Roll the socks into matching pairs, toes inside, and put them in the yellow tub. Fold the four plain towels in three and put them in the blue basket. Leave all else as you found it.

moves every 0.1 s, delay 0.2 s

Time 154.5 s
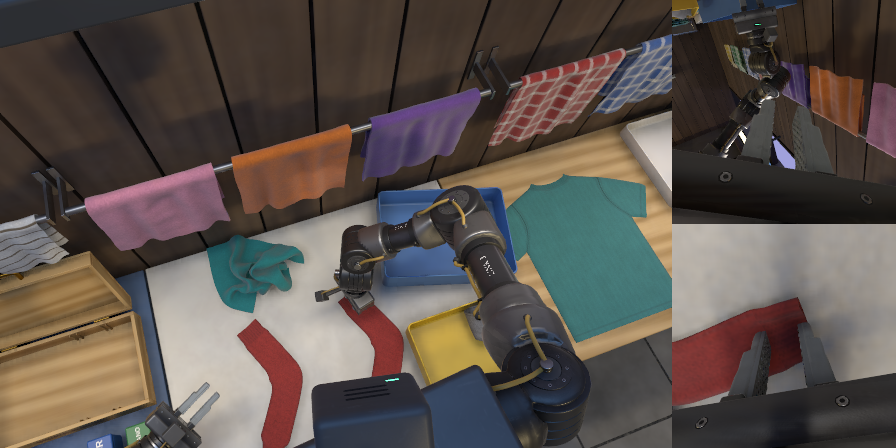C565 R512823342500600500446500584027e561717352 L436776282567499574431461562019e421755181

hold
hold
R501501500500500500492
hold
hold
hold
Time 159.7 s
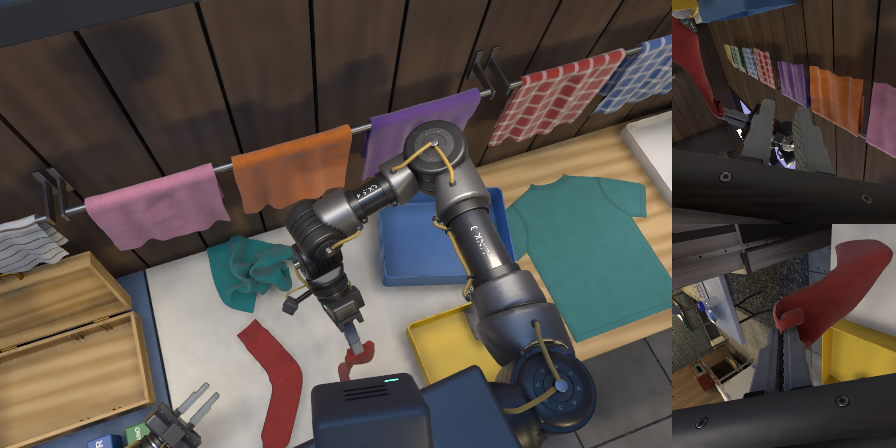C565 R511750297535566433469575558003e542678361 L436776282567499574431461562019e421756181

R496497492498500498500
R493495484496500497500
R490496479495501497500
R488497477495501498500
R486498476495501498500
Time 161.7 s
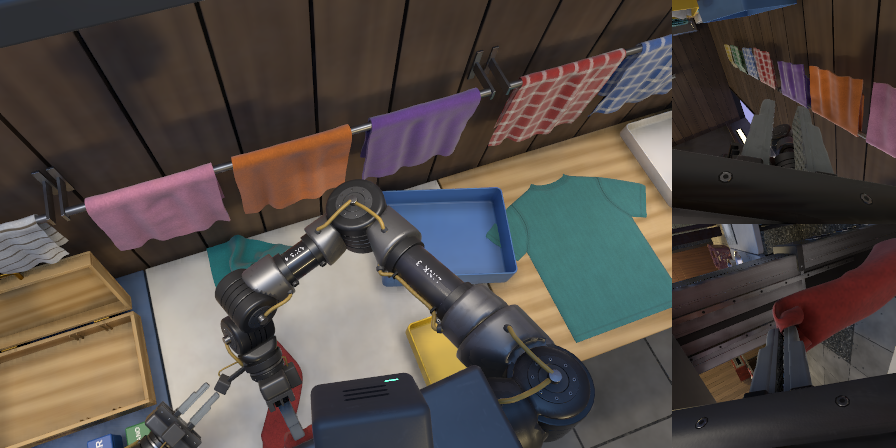C565 R483747258540548422478588542003e510694342 L436776282567499574431461562019e421755181

hold
hold
hold
hold
hold
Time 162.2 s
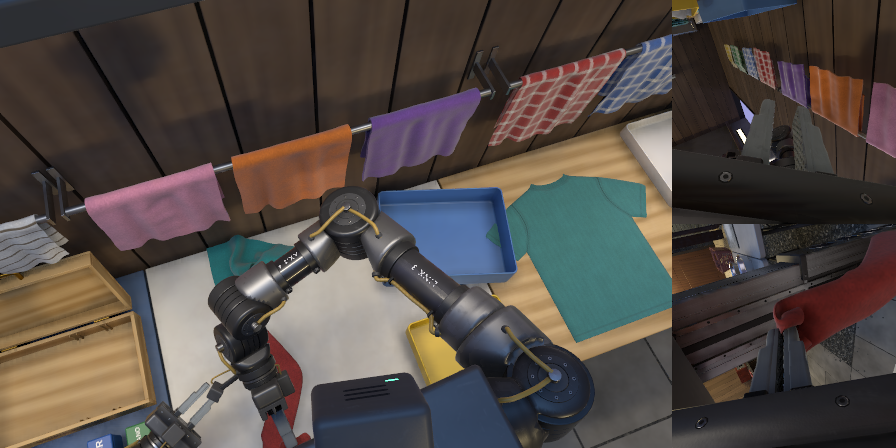C565 R481747255539547421478588542003e508695340 L436776282567499574431461562019e421755181

hold
hold
hold
hold
hold
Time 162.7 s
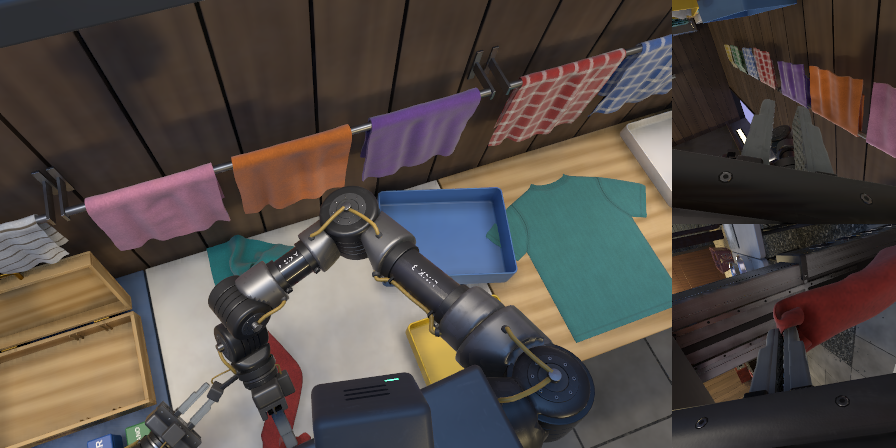C565 R481747255539547421478588542003e508695340 L436776282567499574431461562019e421755181

hold
hold
hold
R500501502
R500503505501499500500
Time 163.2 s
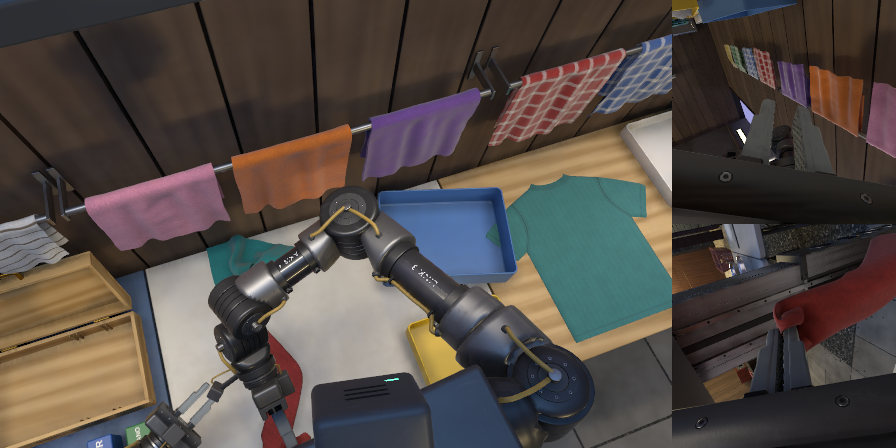C565 R481747255539547421478588542003e508695340 L436776282567499574431461562019e421755181

R501505509
R501507511502499501500
R501508513502499501500
R501509514503499502500
R500511515503499502500
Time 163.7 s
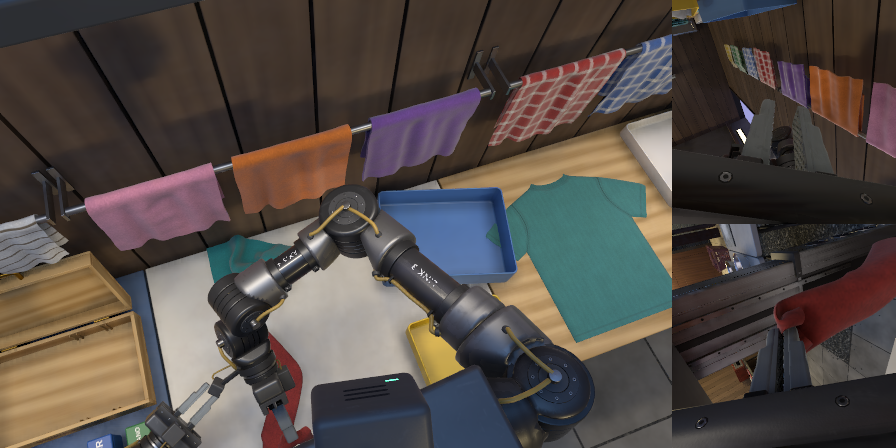C565 R481749259540549423477587544003e508693340 L436776282567499574431461562019e421755181

R500512516504498502500
R498512516504498502500
R497512514504499502500
R496513513504499502500
R495515513504499502500
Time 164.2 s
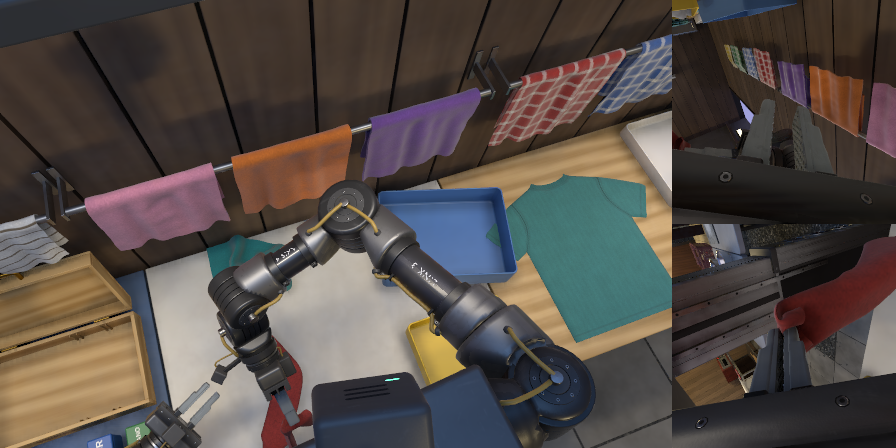C565 R481754266540554426474584547003e507691341 L436776282567499574431461562019e421755181

R493516514504499503500
R492518514505500503500
R492520515506500503500
R492521514506499503500
R491522514506499504500
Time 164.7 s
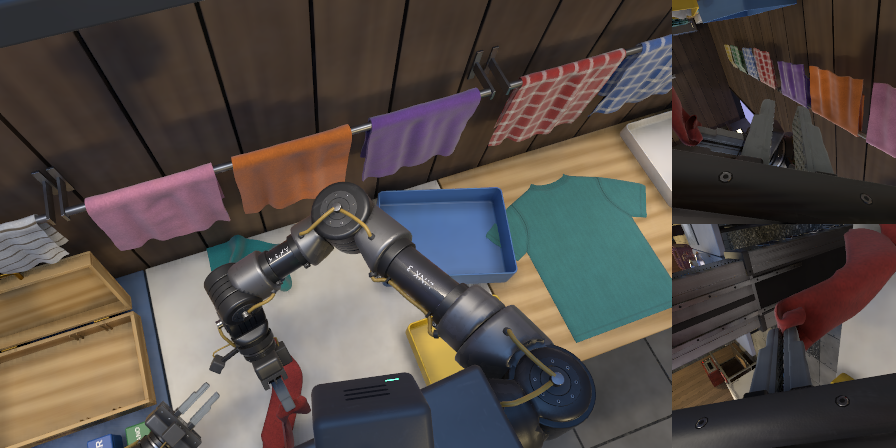C565 R478762273539561431470579553003e505689339 L436776282567499574431461562019e421755181

R491522515506499504500
R491523516507499504500
R491523516507499504500
R490523516507499504500
R490523515507499504500
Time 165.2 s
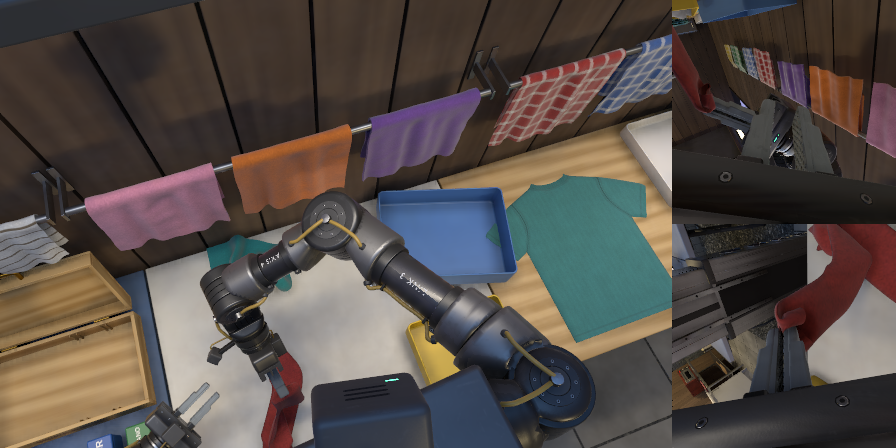C565 R473773280536570438465572560003e501690336 L436776282567499574431461562019e421755181

R490523516508499505500
R490523517509500505500
R489524518510500506500
R488525519510499506500e500513493
R487526520511499507500e500517494
